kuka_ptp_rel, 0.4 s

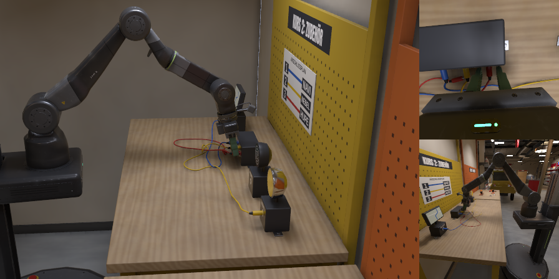R joints 2 54 67 -2 47 6, 710 -96 51, 21 -3 -98, -13 -99 0, 30. Torso joints 475. Base. Camera 252 -1690 744, 21 91 -37, 98 -22 1

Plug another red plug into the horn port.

PTP_REL {A1 -3.69, A2 -4.84, A3 4.51, A4 -4.62, A5 0.11, A6 17.80}
